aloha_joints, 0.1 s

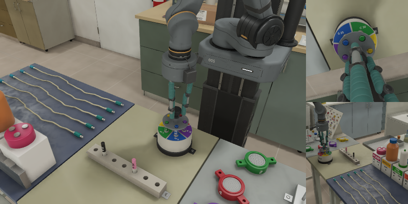R joints -47 83 21 135 -6 27 -74, 381 -39 153, 1 0 -100, 50 -86 0, 34. Torso joints 876. Camera 952 271 657, -66 -47 -59, -57 82 -1
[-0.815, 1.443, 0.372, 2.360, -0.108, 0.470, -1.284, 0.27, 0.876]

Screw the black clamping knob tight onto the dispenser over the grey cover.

[-0.849, 1.482, 0.393, 2.332, -0.107, 0.486, -0.815, 0.18, 0.876]
